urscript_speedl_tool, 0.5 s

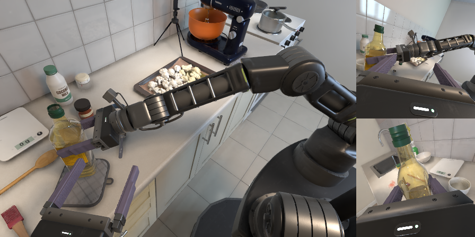R -269 459 313, -92 34 -19, -19 5 98, 65. L -124 390 199, 17 7 98, 98 -10 -16, 110. Camera 653, 5 74 67, 100 -7 0

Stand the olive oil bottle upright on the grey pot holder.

speedl(in_tool([-0.050, -0.022, 0.048, 0.02, -0.01, -0.08]), a=5) # right
rq_move(118) # right
speedl(in_tool([0.000, 0.000, 0.000, 0.00, 0.00, 0.00]), a=5) # left
rq_move(0) # left
